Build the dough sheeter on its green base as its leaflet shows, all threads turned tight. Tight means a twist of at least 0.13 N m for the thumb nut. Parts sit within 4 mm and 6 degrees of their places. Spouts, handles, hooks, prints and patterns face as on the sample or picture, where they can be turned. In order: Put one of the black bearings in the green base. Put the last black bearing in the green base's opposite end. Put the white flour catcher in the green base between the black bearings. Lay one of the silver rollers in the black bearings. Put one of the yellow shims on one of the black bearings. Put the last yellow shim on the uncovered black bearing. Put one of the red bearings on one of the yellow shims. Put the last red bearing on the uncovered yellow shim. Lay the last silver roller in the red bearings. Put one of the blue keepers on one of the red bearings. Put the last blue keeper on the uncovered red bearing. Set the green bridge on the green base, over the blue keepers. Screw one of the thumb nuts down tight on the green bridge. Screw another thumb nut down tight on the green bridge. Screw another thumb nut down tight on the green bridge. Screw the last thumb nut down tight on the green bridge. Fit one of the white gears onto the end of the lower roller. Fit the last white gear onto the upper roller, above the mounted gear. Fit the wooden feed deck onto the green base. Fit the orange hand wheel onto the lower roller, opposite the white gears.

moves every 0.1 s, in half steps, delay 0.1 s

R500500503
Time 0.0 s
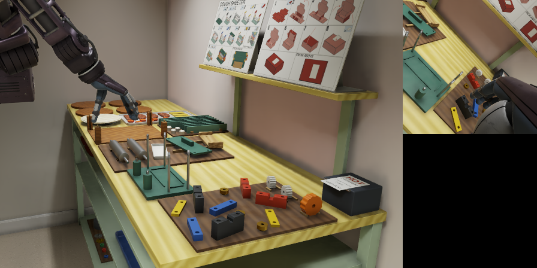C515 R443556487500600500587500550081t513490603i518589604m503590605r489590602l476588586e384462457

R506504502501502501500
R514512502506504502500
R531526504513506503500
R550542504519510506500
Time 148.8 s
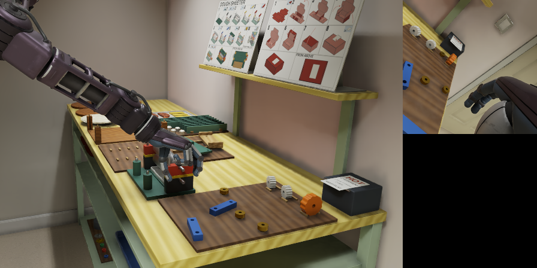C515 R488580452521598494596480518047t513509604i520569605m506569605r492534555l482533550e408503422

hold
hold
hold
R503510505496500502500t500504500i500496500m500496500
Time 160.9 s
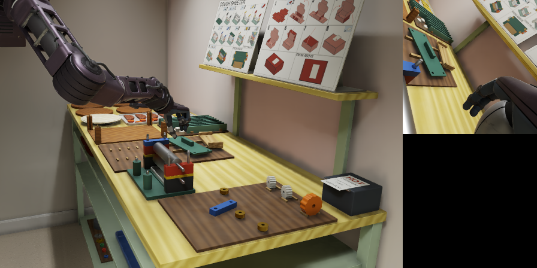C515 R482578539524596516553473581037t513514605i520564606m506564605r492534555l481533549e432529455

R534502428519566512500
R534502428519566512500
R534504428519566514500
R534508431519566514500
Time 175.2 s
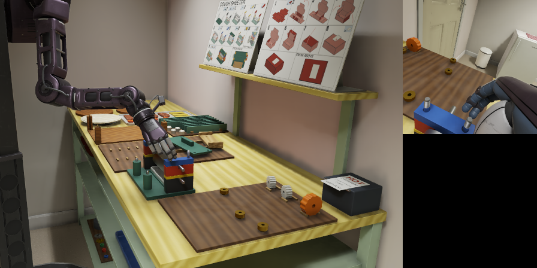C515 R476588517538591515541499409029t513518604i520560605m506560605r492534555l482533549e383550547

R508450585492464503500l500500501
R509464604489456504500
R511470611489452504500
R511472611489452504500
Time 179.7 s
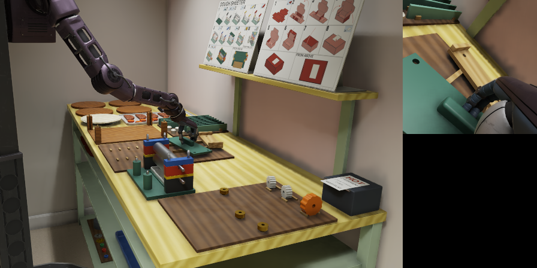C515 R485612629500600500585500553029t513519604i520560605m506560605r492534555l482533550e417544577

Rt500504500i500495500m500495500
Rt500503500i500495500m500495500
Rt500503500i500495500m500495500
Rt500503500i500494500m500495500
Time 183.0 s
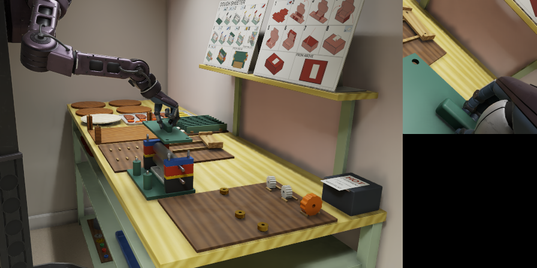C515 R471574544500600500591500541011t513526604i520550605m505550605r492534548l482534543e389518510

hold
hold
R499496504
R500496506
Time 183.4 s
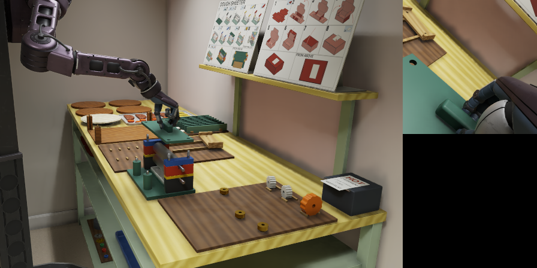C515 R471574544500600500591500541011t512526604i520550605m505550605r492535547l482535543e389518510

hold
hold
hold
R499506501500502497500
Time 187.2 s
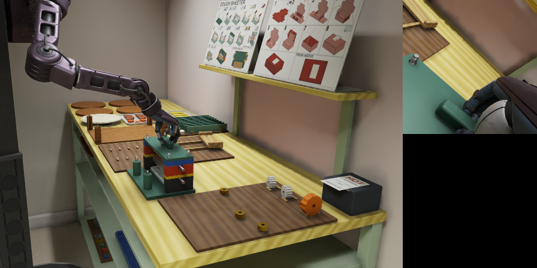C515 R472588544502600499592499538012t513525604i521549605m505550605r491536547l482535543e389525515

Rt500496500i500504500m500504500
R500500503t500495500i500508500m500507500r500500501l500500501
Rr500499504l500499503
Rt500499500m500504500r500499503
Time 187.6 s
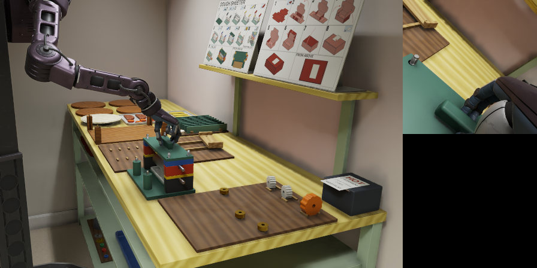C515 R472588544502600499592499538023t512520604i521555605m505555605r491536548l481535544e389525515

Rt500501500i499502500r500499505l501498504
R499494501r500500503l501499503
R499486501r500501503l501499503
R499474501r500500502
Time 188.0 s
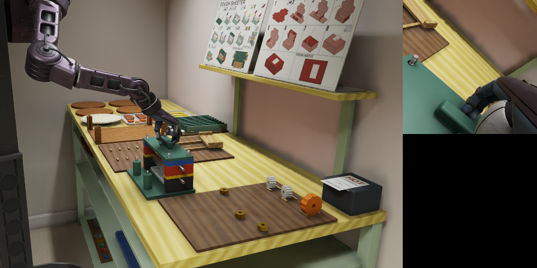C515 R472588544502600499592499538025t512520604i520558605m505558605r491535553l482533548e390525515

R499460504
R499456504l500500501
R500466503r500499501
R500480503
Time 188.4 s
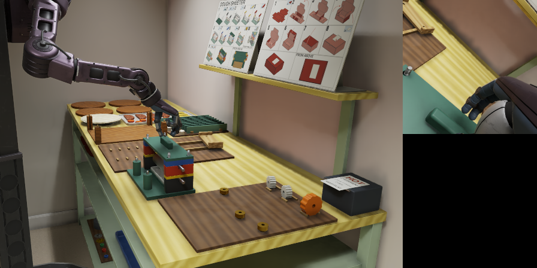C515 R472580544502600499592499538025t512520604i520558605m505558605r491535554l482533550e389522513

R500490503
hold
hold
hold
B499496500
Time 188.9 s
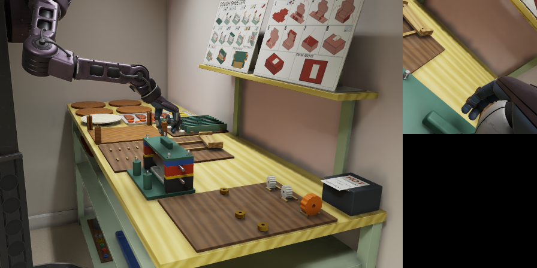C515 R472578544502600499592499538025t512520604i520558605m505558605r491534555l482533550e389521512

B496490500
B493482500
B491475500
B489468500
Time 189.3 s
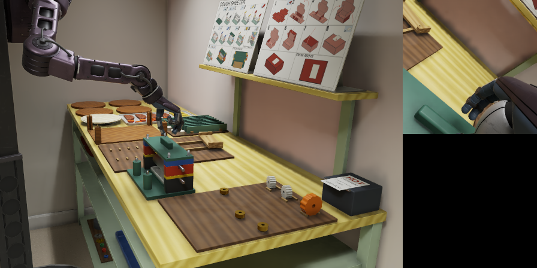C515 R474578540502600498592499538025t512520604i520558605m505558605r491534555l482533550e391521508

B487461500
B485456499
B483452499
B482448500
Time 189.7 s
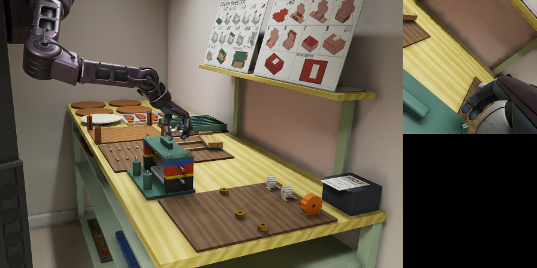C515 R482578523501600499592499538025t512520604i520558605m505558605r491534555l482533550e398521493

B481445500
B480443500
B479443500
B479442500
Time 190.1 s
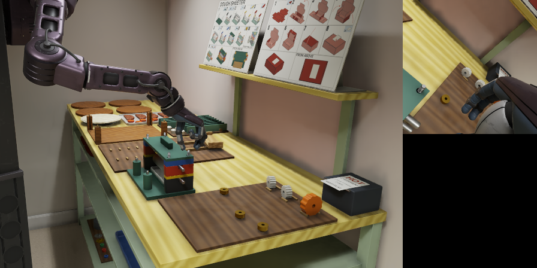C515 R492578500502600499592499538025t512520604i520558605m505558605r491534555l482533550e408521471

B480444499
B481446499
B482448500
B484452500
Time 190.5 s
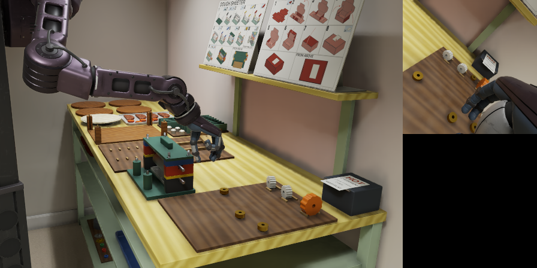C515 R503578476502600499592499538025t512520604i520558605m505558605r491534555l482533550e418521447

B485457500
B487463499
B489469500
B491475500
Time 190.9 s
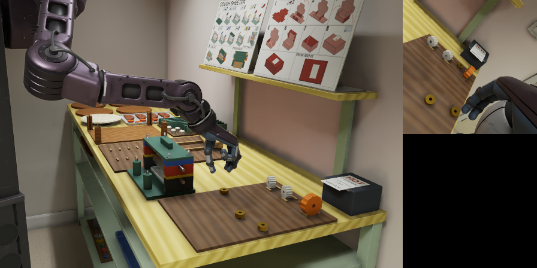C515 R511578459501600499593499538025t512520604i520558605m505558605r491534555l482533550e427521429

B494482500
B496490500
hold
hold
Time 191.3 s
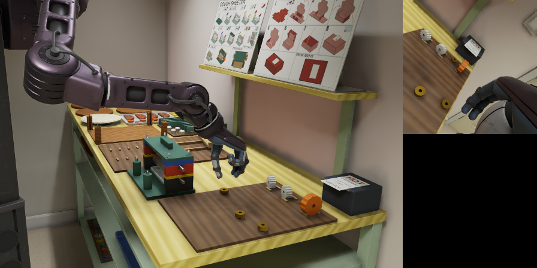C515 R514579453501600499592499538025t512520604i520558605m505558605r491534555l482533550e430521421

hold
hold
hold
hold
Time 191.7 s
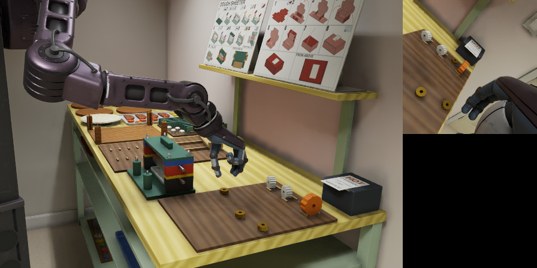C515 R513578454502600499592499538025t512520604i520558605m505558605r491534555l482533550e430521421

hold
hold
R502508513t500496500i500504500m500504500
R508520521500498500500t500492500i500508500m500508500
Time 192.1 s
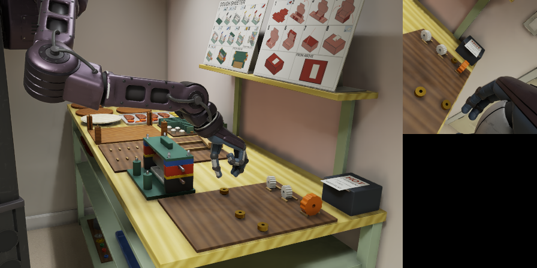C515 R513578454502600499592499538025t512520604i520558605m505558605r491534555l482533550e430521421

R517536539500494500500
R523550552500492500500
R527560564501492501500m500502500
R528564568501492501500
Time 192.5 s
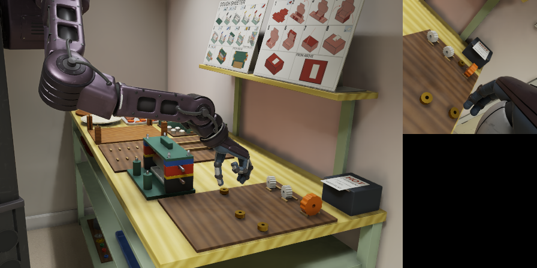C515 R517587462501600499591499542040t512513604i520566605m505566605r491534555l482533550e435525426

R528564568500492500500
R527564564500492500500
R520562555500492500500
R517558544500494500500
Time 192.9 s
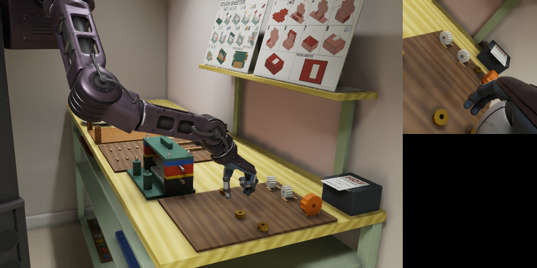C515 R523601475500600500588500547041t512512604i520566605m505566605r491534555l482533550e445533437

R510546528
R504534514
R499518507
hold
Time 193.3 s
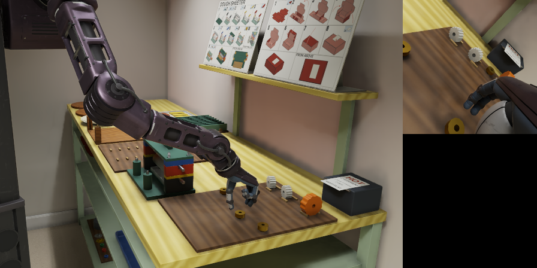C515 R525611480500600500587500549041t512512604i520566605m505566605r491534555l482533550e449538446

hold
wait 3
R499498499
hold
hold
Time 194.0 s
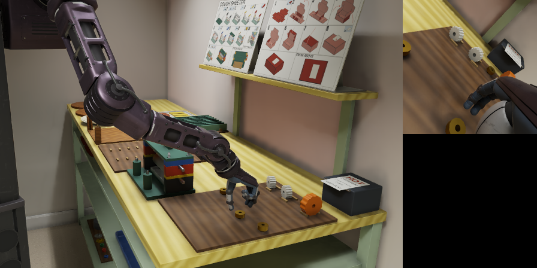C515 R525611480500600500587500549041t512512604i520566605m505566605r491534555l482533550e450538447

hold
R497504503501494501500
R497508503501488501500
R499516501500484500500
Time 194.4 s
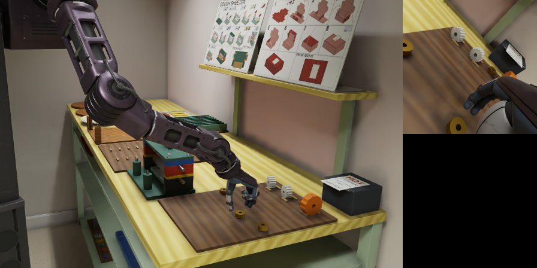C515 R525611480500600500586500551041t512512604i520566605m505566605r491534555l482533550e450537447

R499522501500482500500
R500524503500488500500
R500520503
R497510503
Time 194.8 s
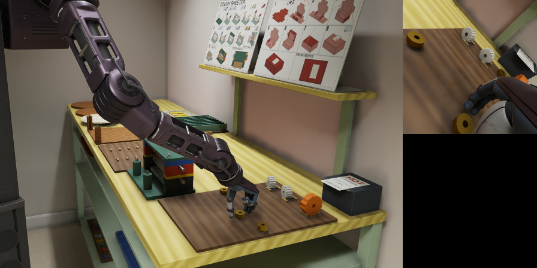C515 R525616480500600500580500560041t512512604i520566605m505566605r491534555l482533550e454536449

hold
hold
hold
Rt500506500i500495500m500495500
hold
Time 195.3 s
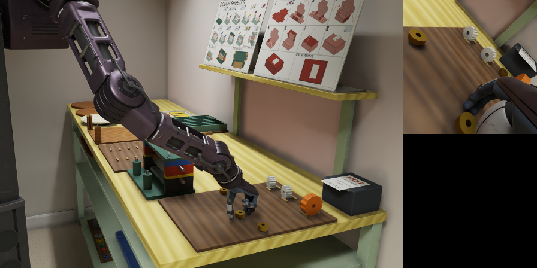C515 R525617480500600500580500559041t512512604i520566605m505566605r491534555l482533550e454537450

Ri500495500m500495500
Rt500504500i500494500m500495500
Rt500504500i500494500m500495500
Rt500504500i500494500m500495500
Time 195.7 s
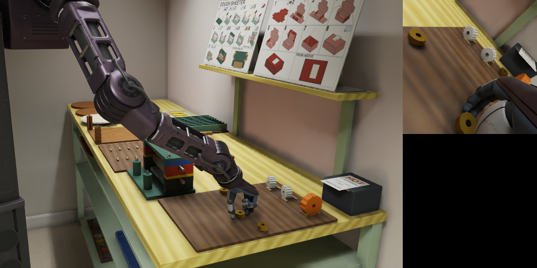C515 R525617480500600500580500559029t512518604i520560606m505560605r491534555l482533550e454537450

Rt500504500i500494500m500495500
Rt500499500i500494500m500499500
Rt501503499i500498499m500499499
Rt501510498i499497499m500497499r500500499l500500498
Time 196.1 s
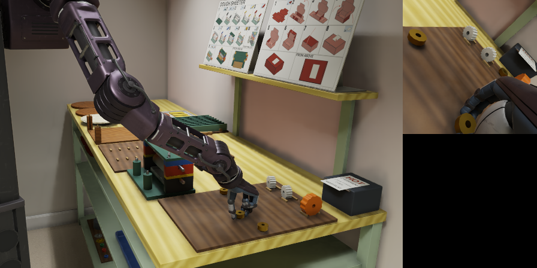C515 R525617480500600500580500559023t512520605i520554606m505556606r491534555l482533550e454537450

Rt502515496i499497498m500495498r500500497l501500498
Rt501510498m500496499
R499496501t501510498i500494498m500495498l501501498
R499484501m499494498r500500498
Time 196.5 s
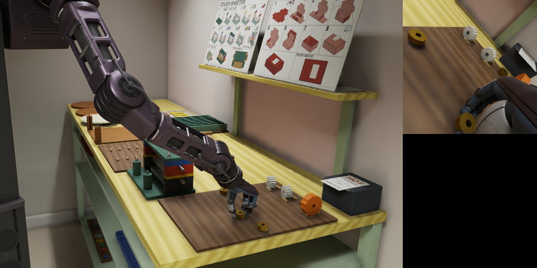C515 R525617480500600500580500559021t513522604i520555605m506556605r491534553l482533548e454537450

R496468504500498500500i499494499r500500498l500500498
R485446516500492500500
R472432531500486500500t501511497r500500498l500500498
R458428548500480500500t501512497r500500498
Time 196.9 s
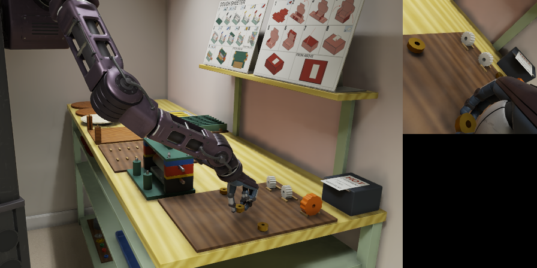C515 R524611481500600500579500561021t513521604i520554605m505555605r492534551l482533546e453534445

R450428560500474500500t501514497i499494498m500494498r500501498l500501498
R443430567500470500500i499493498r500501498
R445430569500470500500
R446432567501470501500t501514496m500493498r500501499l500501499
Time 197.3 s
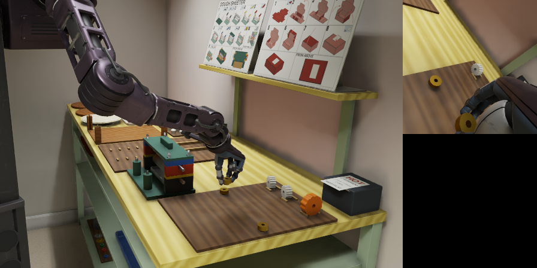C515 R515596492500600500567500574020t513522605i520554605m505555605r492534549l482534544e450529437

R445434566501470501500r500501499e509486492
R439444572501468501500
R437458578500466500500
R437484578500466500500
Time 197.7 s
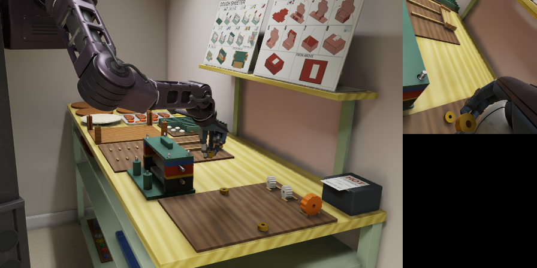C515 R503582506500600500549500587020t513522604i520554606m505556605r492535547l482535543e452527435

R441506573501470501500
R457514555501478501500
R471512536501484501500
R485506516
